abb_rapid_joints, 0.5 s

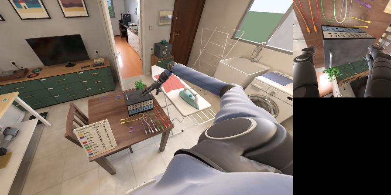R joints 34 65 -34 95 -69 -8 22, 777 -511 1024, 34 33 -88, 7 92 37, 152, tips 0 -92 177, 15 90 178, -15 90 178. Torso joints 911. Base. Camera 126 -55 1731, 61 -39 -69, -54 -84 0
MoveAbsJ [34.1,64.8,-33.6,95.0,-69.2,-7.6,21.8], vmax, fine, tool0;
g_MoveTo 152.3;
Set_thumb [0.0,-91.9,176.7];
Set_index [15.2,90.3,178.2];
Set_middle [-15.2,90.3,178.2];
Set_torso [911.1];
Set_base [0.0,0.0,0.0];

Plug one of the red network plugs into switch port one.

MoveAbsJ [32.3,63.3,-34.6,92.8,-66.3,-8.5,19.2], vmax, fine, tool0;
Set_thumb [0.0,-91.7,176.7];
Set_index [15.2,90.1,178.2];
Set_middle [-15.2,90.1,178.2];
